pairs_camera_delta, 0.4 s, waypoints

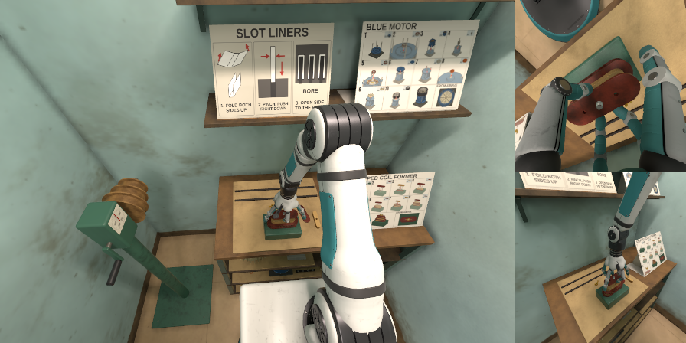R 125 194 965, 1 67 74, -8 -74 67, 47, tips 0 -32 146, 89 -29 145, 17 26 146, -18 26 146, -89 -29 146. Base. Camera 1805, 0 -67 -74

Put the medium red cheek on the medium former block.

position x=+0 y=+7 z=+7 grip=-15 thumb thumb_x=+0 thumb_y=+20 thumb_z=-9 index index_x=+0 index_y=+0 index_z=+0 middle middle_x=-4 middle_y=-16 middle_z=-6 ring ring_x=+5 ring_y=-17 ring_z=-7 little little_x=+0 little_y=+0 little_z=+0 | base forward=+0 left=+0 turn_left=+0.0
